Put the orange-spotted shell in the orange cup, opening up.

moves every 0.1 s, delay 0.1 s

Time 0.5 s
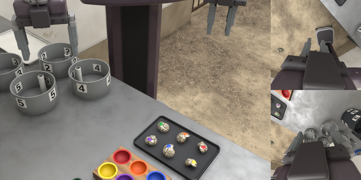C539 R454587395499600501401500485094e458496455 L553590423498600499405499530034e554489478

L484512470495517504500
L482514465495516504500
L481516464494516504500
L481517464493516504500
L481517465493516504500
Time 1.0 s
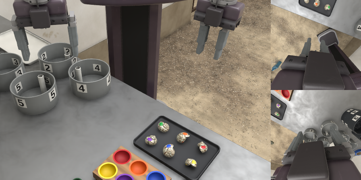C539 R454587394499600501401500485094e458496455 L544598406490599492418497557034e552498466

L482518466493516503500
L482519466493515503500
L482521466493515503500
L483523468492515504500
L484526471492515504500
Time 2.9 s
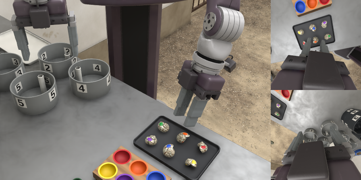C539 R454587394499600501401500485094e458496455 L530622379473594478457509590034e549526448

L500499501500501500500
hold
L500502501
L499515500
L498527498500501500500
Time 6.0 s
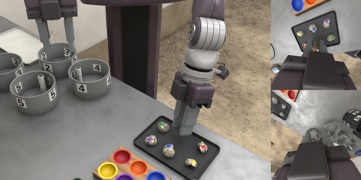C539 R461583395499600496401499484040e461493459 L529627377488595472465523591026e543527449

R516489502497498499500 L496476501482505496500
R516489502497499499500 L495476502482507499500
R517490502497499499500e503497503 L494476502482507500500e500483517
R515491502 L494479502485506500500
R512493502499499500500 L495483502487505500500
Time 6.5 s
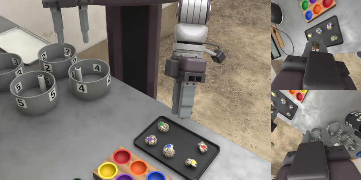C539 R469578395500600492402499482040e464490463 L527616377490583444475552582026e542516457

R511493501498499500500 L494484502488504500500
R512492501498498499500 L493483504486505500500
R514491502498498499500 L493481505484505500500
R512491502498499499500 L495483505486504499500
R509494502 L494487505489504500500
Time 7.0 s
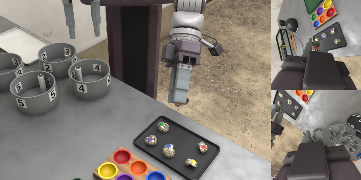C539 R475574395501599489402499479040e466488465 L524607378485566427482571568026e541512462

R508495502499499500500 L494489504491504500500
R507496501499499500500 L494490503492503500500
R508495501498499500500 L495489504491503500500
R511492502498499499500 L493485506487504500500
R515490503498499499500 L491480508483505500500
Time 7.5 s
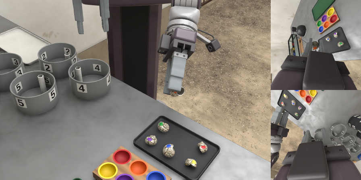C539 R479572395501599486402498478040e468487467 L521601380480554418486581556026e540511465

R517490503498499499500 L489478509481505499500
R517490502498498499500 L488479510481505499500
R517490501497498499500 L487479510480505499500
R516490501497498498500 L488479510480505500500
R517491502 L488479511480505500500
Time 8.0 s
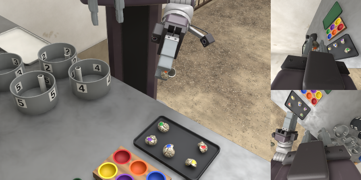C539 R487567396503598482403499475040e470486470 L515591384473525407492596528026e538513467

R517491502498499499500 L487480511480504500500
R517491502498498499500 L487480512480503500500
R517491502497498498500 L487481512480503500500
R517491503497498498500 L487480513480503501500
R517492503498499498500 L487481513480503501500
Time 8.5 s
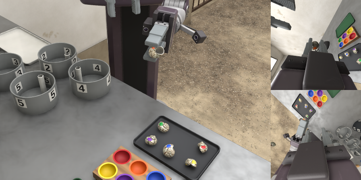C539 R496563396507597478404500473040e472485472 L508581390467493406493600495026e534520466

R518493502498498498500 L487481514480503501500
R517496502e503499500 L488482513480502501500e510538539
R513499502498499498500e503498499 L490486512481501502500e509539536
R509501502e501498500 L494486513482500502500e504532521
R504500501498501499500 L497491509488500501500
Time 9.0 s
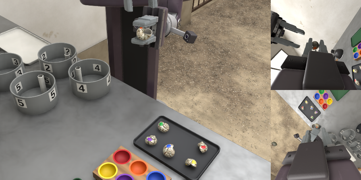C539 R504561397510596475404502470040e474484473 L502572396465461415490592462026e534534475

R501501500 L498498502495500500500
hold
L500499501
hold
hold
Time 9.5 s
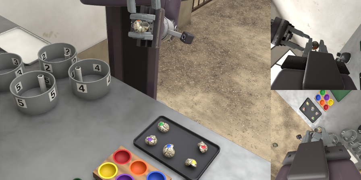C539 R505561397510596474404502471040e474484473 L502571397465455418490589456026e534536474

hold
hold
R500499502
hold
L500499501
hold
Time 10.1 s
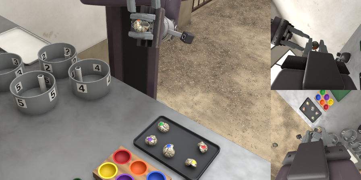C539 R505561397510596474404502471040e474484473 L502571397465455418490589456026e534536474

hold
R500500501
R499508499500499501500
R498517496
R499518495500499502500
R500514497500499502500
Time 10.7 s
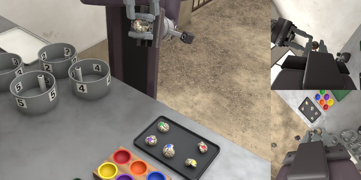C539 R504567395509596475405501470040e475486470 L502571397465455418490589456026e534536474

R500509499
R500506500 L500499502
hold
hold
R501499501500500500496
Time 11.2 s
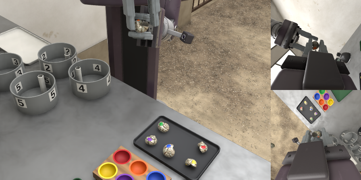C539 R504570395508596475405500469040e476487469 L502571397465455418490589456026e534536474

hold
R500499501500500500496
hold
R500499501500500500496
hold
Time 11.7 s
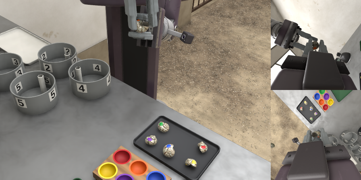C539 R504570395508596475405500469032e476487469 L502571397465455418490589456026e534536474

R501499501499500500496
R501499501499500500505
hold
hold
R500499501 L500499501500500500510
L500499501500500500507
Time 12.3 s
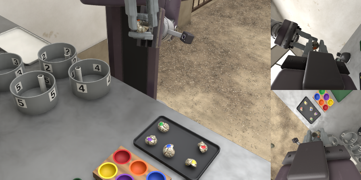C539 R504570395508596474405499469032e476487469 L502571397465455418490589456027e534536474

hold
hold
L502502506
L506506514
L510508520501500499500
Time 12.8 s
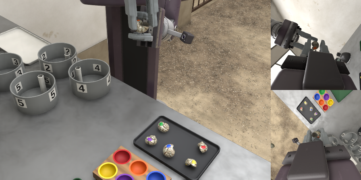C539 R504570395508596474405500469032e476487469 L502572398465456417490589456033e534536474

L515507521503499499500
R500503496e500501499 L524503521504497498500e508487504
R500509486e501504495 L535497520505494498500e513480505
R500518474501501500500e506520474 L544491518505491498500e517475508
R500526464501502501500e508529465 L548487515505490499500e518473507
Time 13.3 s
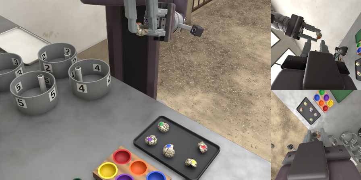C539 R504572391508596474405500469032e477491463 L514574409469463413496592462033e540528478

R500532459e508535462 L544486512505490499500e517473507
R500534458499502500500e507537461 L534487508505492499500
R499535460 L521492506503494499500
R499537462499501500500 L510495503
R499540463499501500500 L503498501500499500500
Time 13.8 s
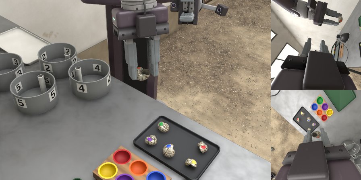C539 R504590370506597476404500472032e481511443 L532569413480471406503595470033e546518481

R500542465
R500544470499501499500
R500548475
R500543483499500500500
R500534491499499500500
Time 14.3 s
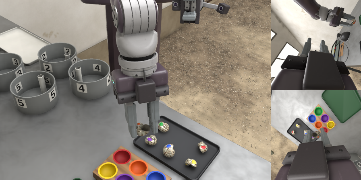C539 R504613354506597477404500474032e483540431 L532569413480471406502595470033e546518481

R500522497
R500510499
R500503501
hold
hold
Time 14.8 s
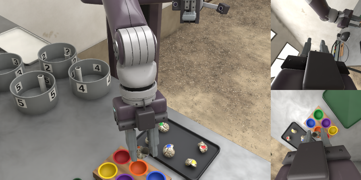C539 R504621352506597477404500473032e483547430 L532569413480471406502595470033e546518481

hold
hold
hold
R499498502
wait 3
R496509501
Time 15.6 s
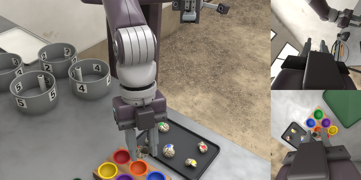C539 R504621352506597477404500473032e483547430 L532569413480471406502595470033e546518481

R494518501
R495522501
R498520501
R499516501500500500500
R500511501
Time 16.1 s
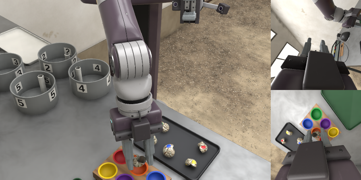C539 R502630352506597477404500473032e482555430 L532569413480471406502595470033e546518481

R500507501
R500505502
hold
hold
hold
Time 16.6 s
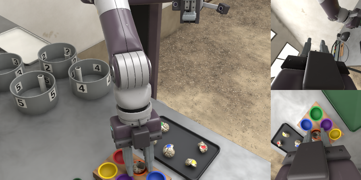C539 R502634352507597477404500473032e482557430 L532569413480471406502595470033e546518481

R499499501500500500510
R499499501500500500508
hold
hold
R500493502
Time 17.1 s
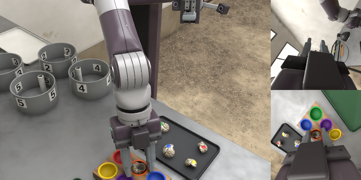C539 R502634352506597477404500473040e482558430 L532569413480471406502595470033e546518481

R500484502
R500470503
R499456506
R498449509
R497452511
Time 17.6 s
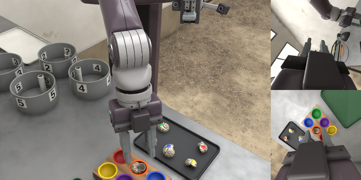C539 R502618354507597477404500473040e481540431 L532569413480471406502595470033e546518481

R497464510
R498482506
hold
hold
hold
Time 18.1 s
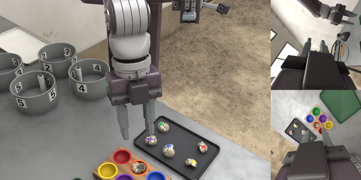C539 R501609356507597477404500473040e481532433 L532569413480471406502595470033e546518481

hold
hold
hold
hold
hold
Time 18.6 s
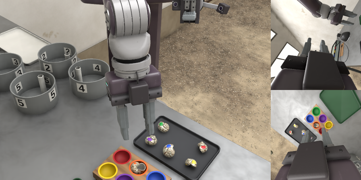C539 R501609356506597477404500473040e481532433 L532569413480471406502595470033e546518481

hold
hold
hold
hold
hold
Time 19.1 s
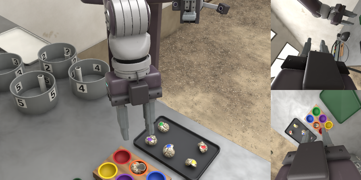C539 R501609356506597477404500473040e481532433 L532569413480471406502595470033e546518481

done
